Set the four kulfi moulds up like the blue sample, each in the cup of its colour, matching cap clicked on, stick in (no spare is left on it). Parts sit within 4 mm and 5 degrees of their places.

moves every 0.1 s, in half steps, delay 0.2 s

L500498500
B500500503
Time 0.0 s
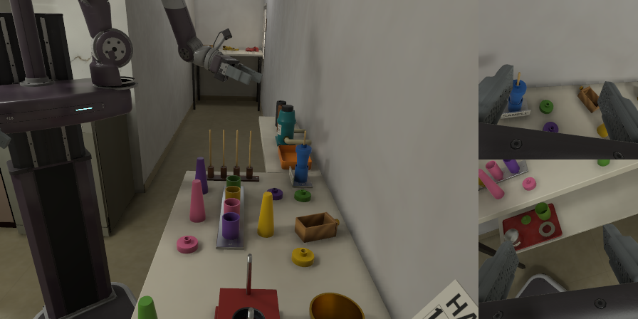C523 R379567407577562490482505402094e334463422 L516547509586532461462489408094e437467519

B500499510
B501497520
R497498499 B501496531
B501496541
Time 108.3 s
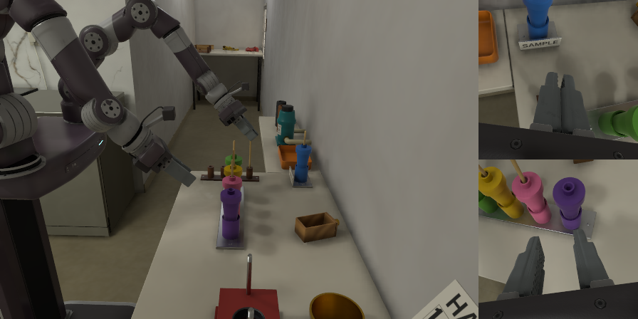C523 R473590428566571525535500406035e396493424 L517594512567570475464501407005e432502525

hold
R497498479500506500500 L497482499
R498498457500512500500e510494487 L497464499e493492499
R498498435500518500500e509494490 L497448499e480472500
R497500425500520500500 L497440499
R498498435499518498500e511496480 L496434495500502500500e488482499
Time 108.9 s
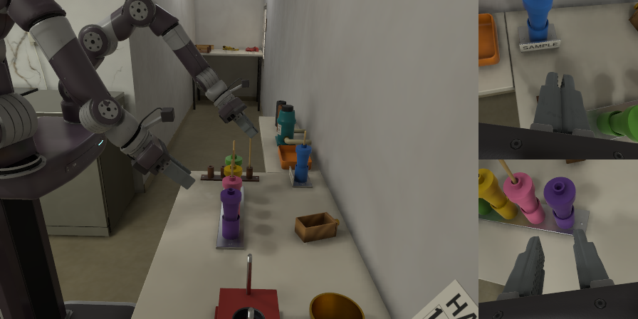C523 R474590422567571521530500405035e397492421 L517589512567570475464501407005e429498525

R499498454497514499500 L493430485500504500500
R500498476 L490416463500510500500
L486406438500516500500
L481406423498518501500
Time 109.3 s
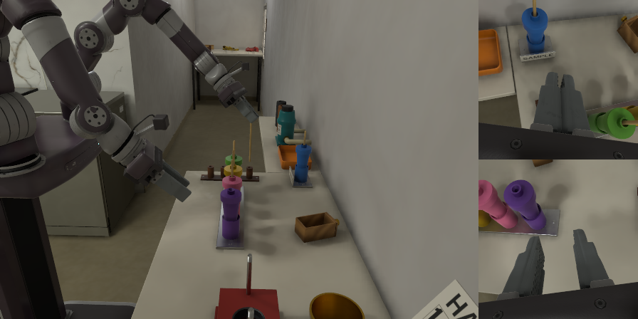C523 R474590410569571513518500402035e399491418 L517574509567570474462501407005e422490524

L480408415498520501500
L479418404500522500500
L478432396500522500500
L476450386498522501500
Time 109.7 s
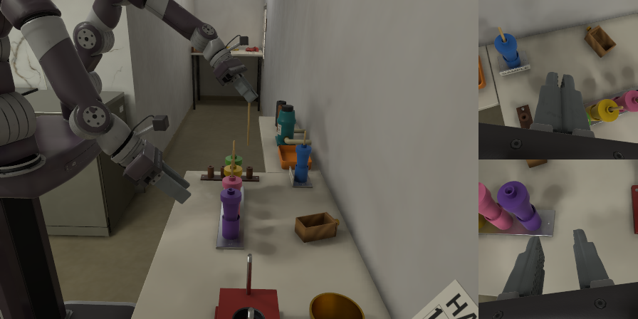C523 R474590409569571512518499402035e398491418 L513552490562570464448502414005e414485519

L472464379498522501500
L471482375498522501500
L473492374498522501500
L472500372498522501500
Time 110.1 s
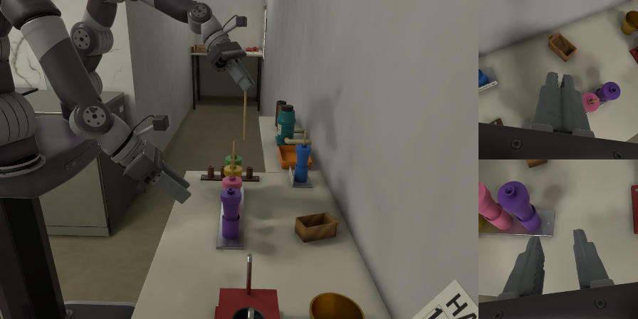C523 R474590409569571512518499402035e398491418 L508544464555570455436501423005e413485512

L472504377497520499500
L473512390497520499500
R496498502 L476520406498518501500
L482534436498514501500
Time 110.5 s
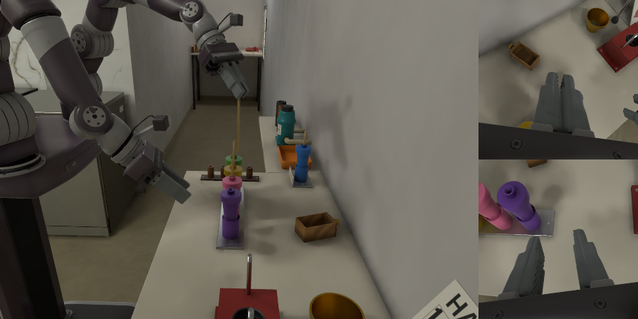C523 R474590409569571512518499402035e398491418 L504545441549570448426501432005e417490502

L490546463497512499500
L495546483497510499500
L495538494498508501500
L496520500
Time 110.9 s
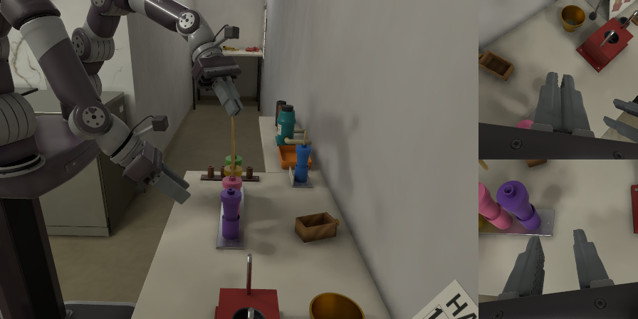C523 R474590409569571512518499402035e398491418 L501553428543570443420501440005e420494497

hold
hold
hold
hold
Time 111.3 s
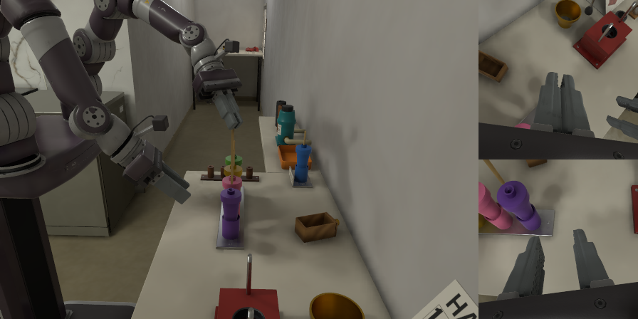C523 R474590409569571512518499402035e398491418 L501557428542570442419500442005e421495496

hold
R499498503
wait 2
Re495504502 L496508500e499514498
L496520500
L498526501
R499496503 L498524501
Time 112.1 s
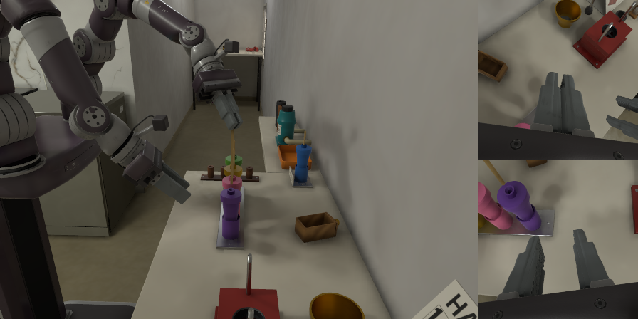C523 R474590409569571512518499402035e398492418 L501560428541570442419500442005e421497496

L498518501
hold
L497498503
hold
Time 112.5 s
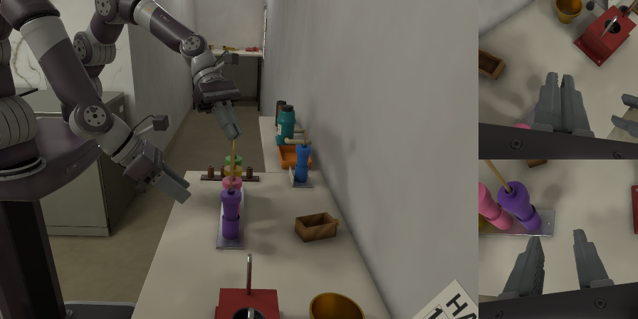C523 R474590409569571512518499402035e398492418 L501564427542570442419500442005e422498495

hold
L499514503
L499534503
L498554501
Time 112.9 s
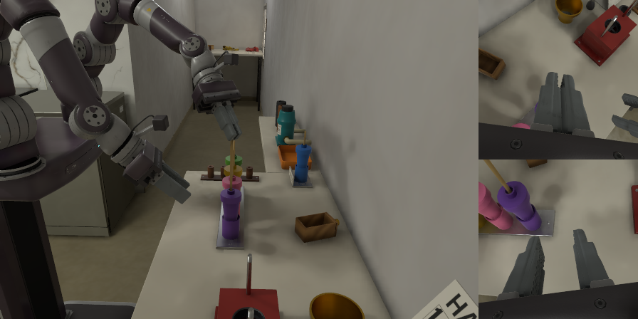C523 R474590409569571512518499402035e398492418 L501565427541570442419500442005e423498495

L496568502
L496574502
L497572503
L499560503
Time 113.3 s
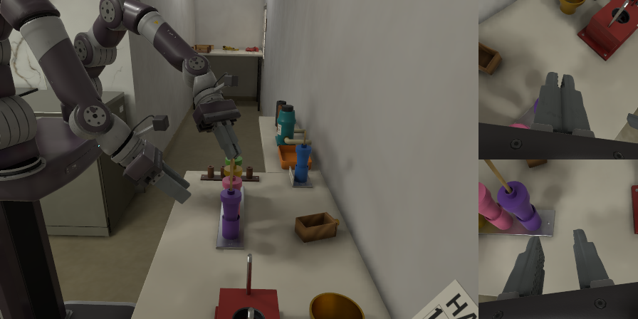C523 R474590409569571512518499402035e398492418 L501581427541570442419500442005e426503493

L499546503
L497534503
L497524503
L497512503
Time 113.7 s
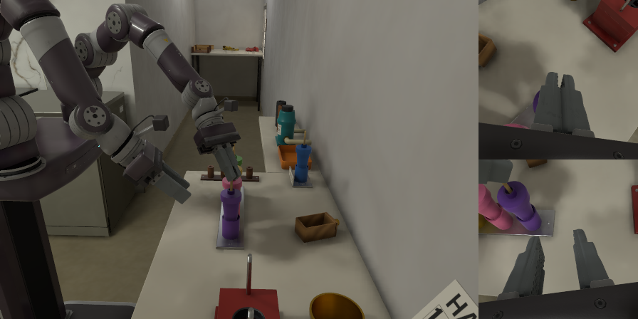C523 R474590409569571512518499402035e398492418 L501591428541570442419500442005e430509491

hold
hold
L498502501
hold
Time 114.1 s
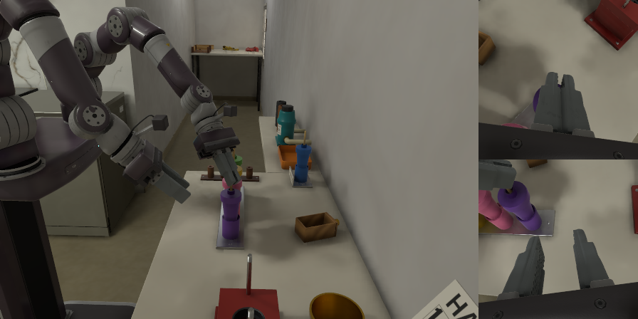C523 R474590409569571512518499402035e398492418 L501592428542569442419500442004e430510491

hold
L496502502500500500519
hold
hold
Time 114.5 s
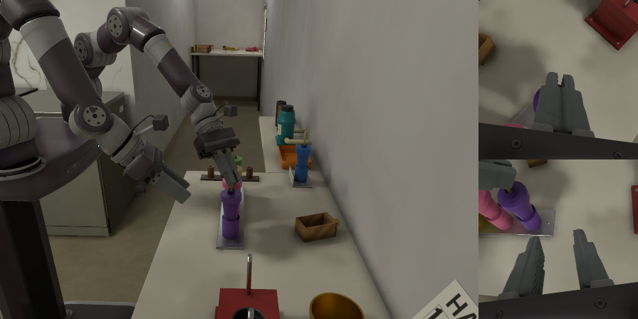C523 R474590409569571512518499402035e398492418 L501592428542570442419500442013e430510491

hold
L497494503
L495480504
L494466507
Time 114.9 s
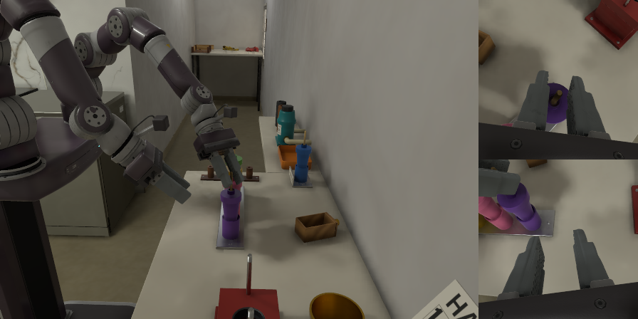C523 R474590409569571512518499402035e398492418 L501592427542570442419500442023e430510491

L493452510
L490444513500500500503
L487444519
L480452529500500500513
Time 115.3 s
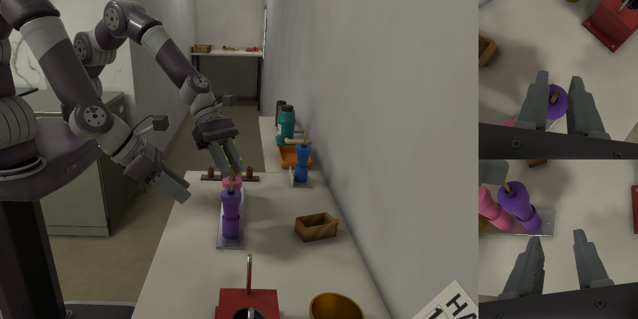C523 R474590409569571512518499402035e398492418 L499582429542570442419500442026e427504493

L465466550
L450482570500500500509
L448490576
L453494567501500502503
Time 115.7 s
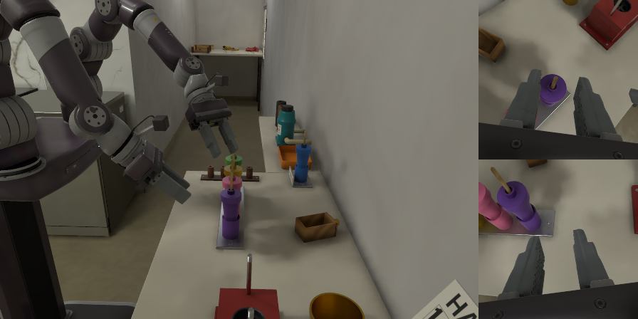C523 R474590409569571513518500402035e398492418 L491575441542569442419500442047e419495500

L465498549
L477500532
L488502516
hold
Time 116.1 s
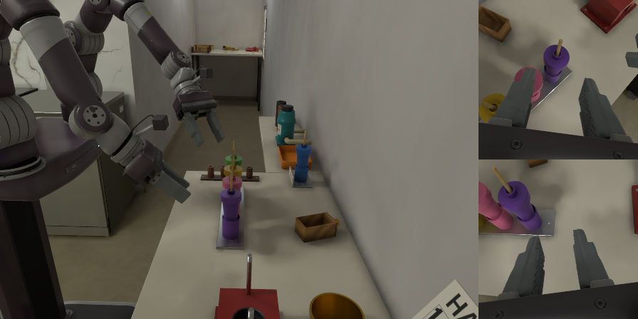C523 R474590409569571512518499402035e398492418 L485575450542570442419500442050e413491507

hold
hold
hold
hold
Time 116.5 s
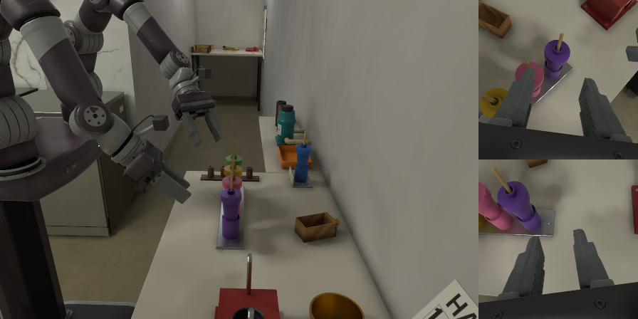C523 R474590409569571512518499402035e398492418 L485575450542570442419500442050e412491507

hold
hold
hold
hold
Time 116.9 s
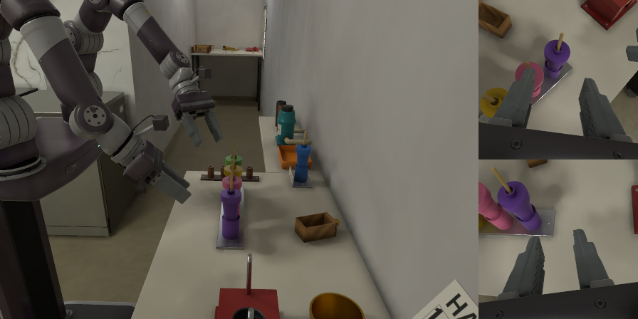C523 R474590409569571512518499402035e398492418 L485575450542570442419500442050e413491507

hold
